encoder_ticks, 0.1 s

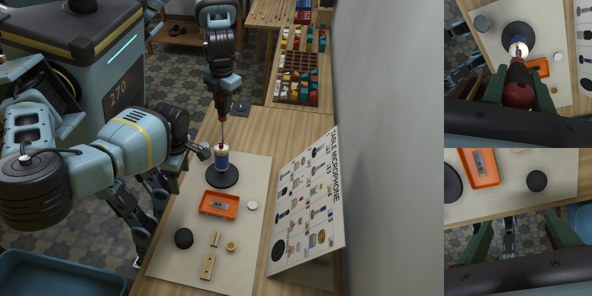R joints 118 52 -114 131 -89 76 -105, 334 -218 251, 0 -1 -100, 3 -100 1, 74. L joints 145 5 -131 105 -47 54 128, 395 29 326, 1 0 -100, 87 -50 1, 31. Torso joints 501. Base. Camera 582 -687 889, -18 68 -71, 97 24 -2
3395,2641,748,3542,1032,2912,858,74,3697,2110,553,3238,1512,2659,3505,31,501,0,0,2048

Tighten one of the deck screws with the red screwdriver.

3395,2640,749,3541,1032,2912,857,74,3722,2078,509,3241,1565,2617,3702,0,501,0,0,2048
